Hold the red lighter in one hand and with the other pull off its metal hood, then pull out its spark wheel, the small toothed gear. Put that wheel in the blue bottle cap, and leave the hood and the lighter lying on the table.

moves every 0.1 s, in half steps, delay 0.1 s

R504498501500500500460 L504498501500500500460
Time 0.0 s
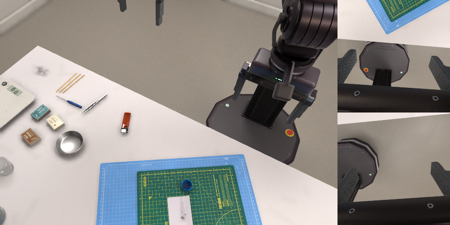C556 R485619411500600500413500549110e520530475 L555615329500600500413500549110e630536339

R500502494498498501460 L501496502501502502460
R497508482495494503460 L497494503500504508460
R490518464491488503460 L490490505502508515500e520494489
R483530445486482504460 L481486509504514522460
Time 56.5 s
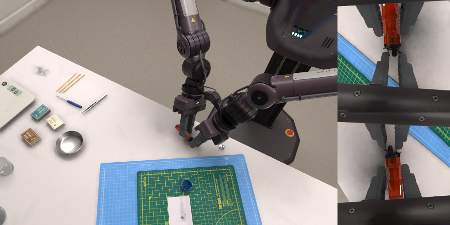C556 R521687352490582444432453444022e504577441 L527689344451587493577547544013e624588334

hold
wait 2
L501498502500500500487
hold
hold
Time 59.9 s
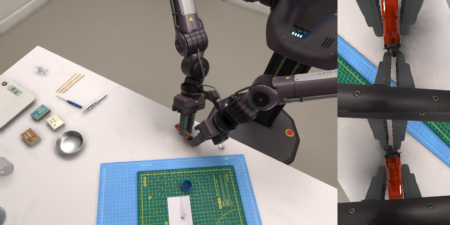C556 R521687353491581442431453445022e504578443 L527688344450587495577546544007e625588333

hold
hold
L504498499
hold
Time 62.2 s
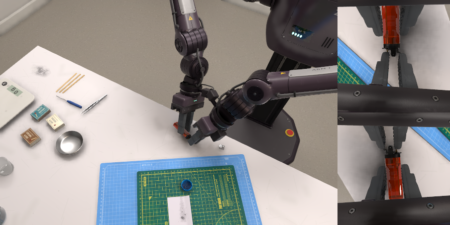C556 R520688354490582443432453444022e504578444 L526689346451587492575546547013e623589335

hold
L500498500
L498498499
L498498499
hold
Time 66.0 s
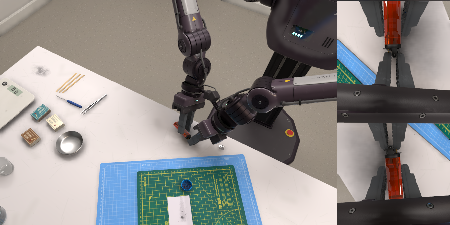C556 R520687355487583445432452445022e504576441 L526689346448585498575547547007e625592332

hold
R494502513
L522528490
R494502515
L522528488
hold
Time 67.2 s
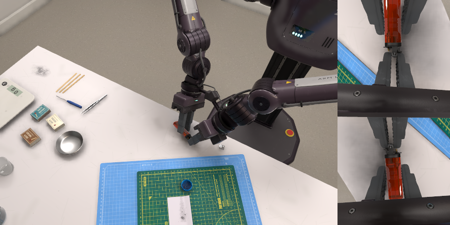C556 R519688356487583446431453444022e504577442 L526689346447585499575547547007e626592332

hold
hold
hold
hold
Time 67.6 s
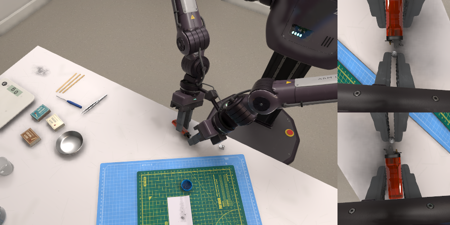C556 R518688357486583447432453444022e504576443 L526689346447585499575547547007e626592331

hold
R504498495 L524530484
L521530485
hold
hold
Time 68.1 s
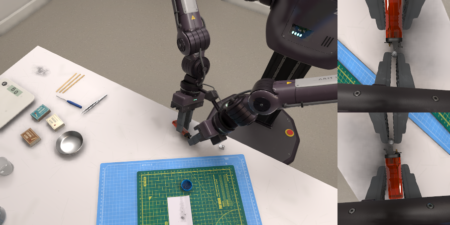C556 R518688356486583447432453444022e504576442 L526689346447585500575547548007e626592331

hold
R496492505501504498500 L520524487
R490484514501508496500 L517520491498498493500e489502507
R481472523502512492500 L512508493497500497500e491494508
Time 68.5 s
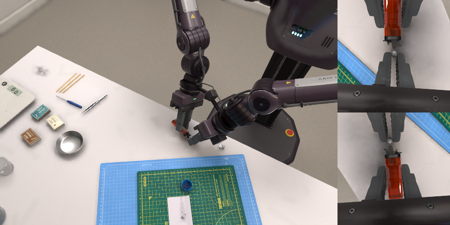C556 R518687357486584447430454445022e504576443 L526689346447585500575546548007e626592331

R471466529503516488500 L508494494495504496500e494492507
R460470524504520487500 L509478492489510495500e495478511
R451480517505524485500 L504462495485518495500
R442490512505528483500 L503464488479522494500
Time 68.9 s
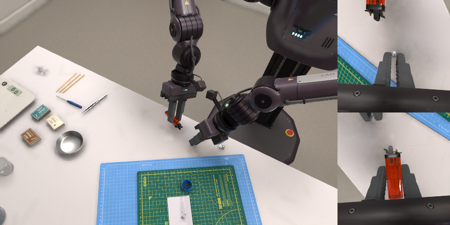C556 R510681362487586451419462454022e505576455 L527686345449586498578547541007e626589333

R438496507505528483500 L501474482476524491500
R435498502505528483500 L499484475476524491500
R437498500505528483500 L498492470478524491500e485494516
R440498499505528485500 L498494466478524491500e487506509
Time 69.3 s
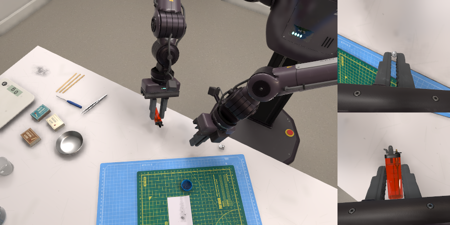C556 R495680363490590457407476472022e505578458 L526681340454588491587547517007e624581337

R440498499503528484500 L499494468476524491500e488510507
R437498500503526482500 L496492470475524493500e488510507
R439498503505526483500 L495492469475524493500e488510507
R444502500505526485500 L496494470476522491500e485512508
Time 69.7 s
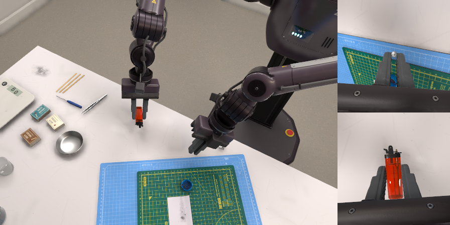C556 R481680363494592462401490492022e504579455 L525680333457589484590542491007e622582339

R452508498502522486500 L496494470478522491500e487512509
R466520501501516490500 L496492470478524491500e488512507
R483532501501508496500 L497492468475524493500e488512505
R496534501500504500500 L496492470475524493500e488514505
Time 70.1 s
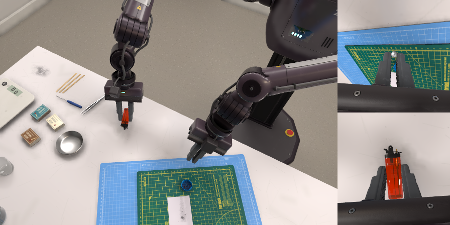C556 R471684363497593464400500507022e502581450 L523679326460588475589532468007e620584340

R501528502 L496492470476524491500e488516505
R501516502500500500500 L496492470476524491500e488516505
R502508501 L495492469478524491500e491516503
L495494469478522491500e493518502
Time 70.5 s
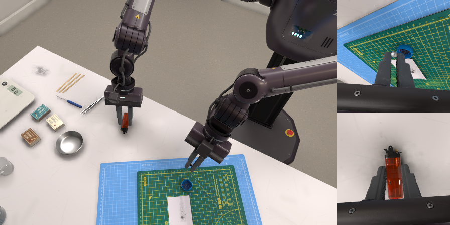C556 R471690363497593464400500508022e501584447 L522677319461586466583517447007e618586341

L495496469477522493500e491518502
R503498503 L493504473483518495500e492524500
L493510475488512497500e493532496
L496514484494506498500e493532496
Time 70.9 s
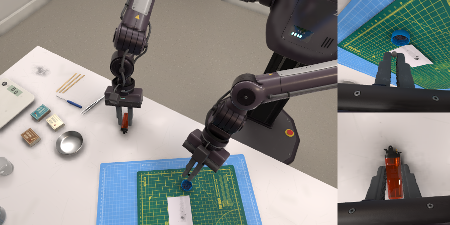C556 R471690363497593464400500508022e501584447 L520678312459582460574505433007e617589341

R502498501 L499510489e492526498
L499506496
L502500499
L504498501
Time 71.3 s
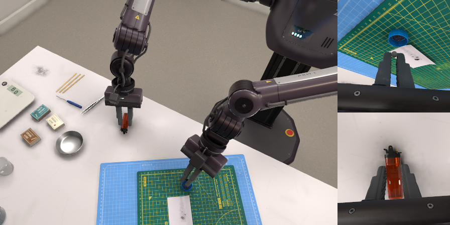C556 R471690363497593464400500508022e501584447 L519680310459582460573503432007e616594340

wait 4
R503496505
hold
hold
hold
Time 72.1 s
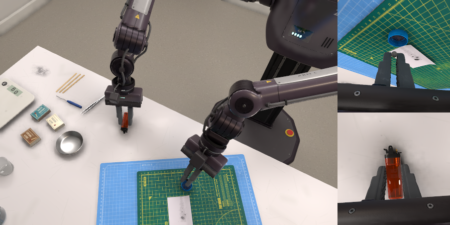C556 R471690363497593464400500508022e501584447 L519680310459582460573503432007e617594340

L502502499
L503506497e496518499
L503512497e497524497
L504516495e497526497
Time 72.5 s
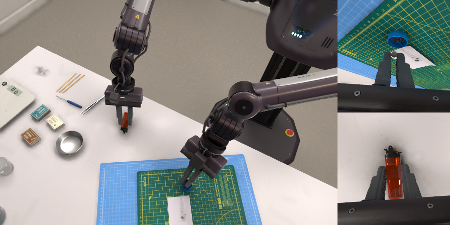C556 R471690363497593464400500508022e501584447 L519681309459582460573503432007e617595339

L503514497e497526497
L503510497e494524498
L502508499e498520499
L502504501e498518499
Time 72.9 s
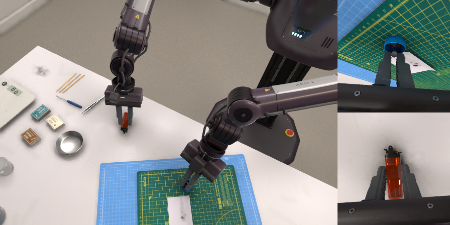C556 R471690363497593464400500508022e501584447 L519685308459582460573503432007e617599338

L503502503
hold
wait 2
R502498501500500500520 L504498501500500500510
L502498501500500500506
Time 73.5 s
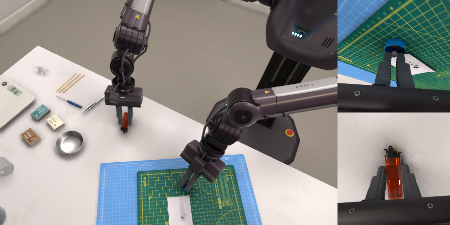C556 R471690363497593464400500508022e501584447 L518685308459582460573503432007e617601337

hold
L504498501
hold
hold
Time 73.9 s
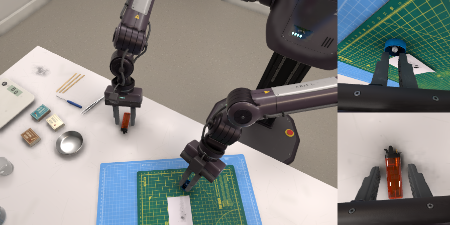C556 R471690363497593464400500508042e501584447 L518685308459582460573503432013e617601337

R504492501 L504494501
R504484501 L504486501
R501468502 L510474509
R501452502 L519464520
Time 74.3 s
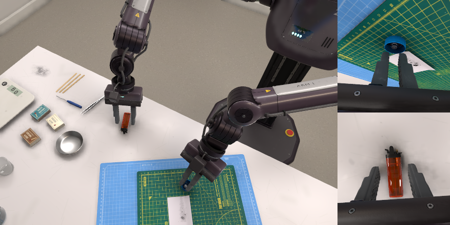C556 R471688363497593464400500508042e501583448 L519683309459582460573503432013e617600337

R504442501 L527456527
R504440501 L533454535
R502450501 L534462533
R502466501 L524472524
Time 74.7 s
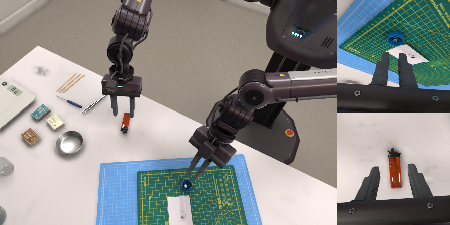C556 R471676363497593464400500508042e503579451 L525674315459582460573503432013e622593334

R502480501 L513484514
L507494506
R502496501
hold
hold
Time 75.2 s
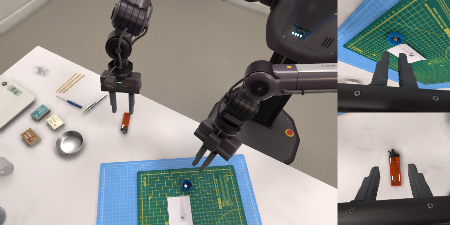C556 R471672363497593464400500508042e504577452 L527672318459582460573503432013e625590333

hold
hold
hold
hold
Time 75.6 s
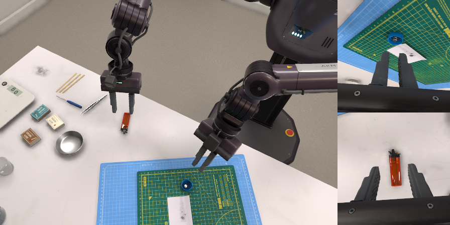C556 R471672363497593464400500508042e504577452 L527672318459582460573503432013e625590333

hold
hold
hold
hold
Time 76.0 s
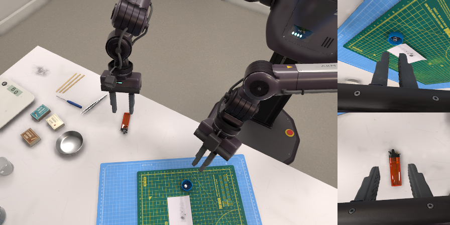C556 R471672363497593464400500508042e504577452 L527672318459582460573503432013e625590333

hold
hold
hold
hold
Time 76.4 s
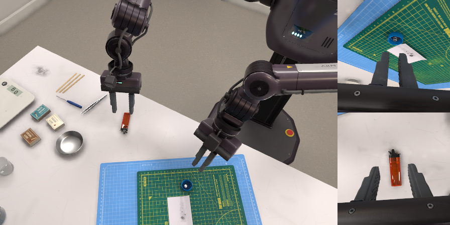C556 R471672363497593464400500508042e504577452 L527672318459582460573503432013e625590333

done
